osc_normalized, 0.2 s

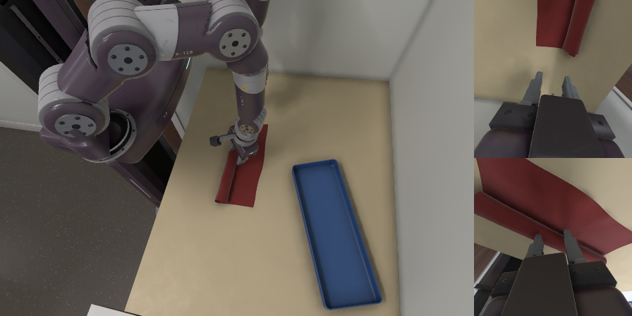R 273 -22 38, -27 1 -96, 63 -76 -19, 43. L 290 167 112, 0 0 -100, -100 -2 0, 42. Base. Camera 450 -421 826, -20 43 -88, 97 23 -11

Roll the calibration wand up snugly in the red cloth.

[0.077, 0.001, 0.018, 0.000, 0.000, 0.000, 0.09, 0.000, 0.000, 0.000, 0.000, 0.000, 0.000, 0.11, 0.000, 0.000, 0.000]
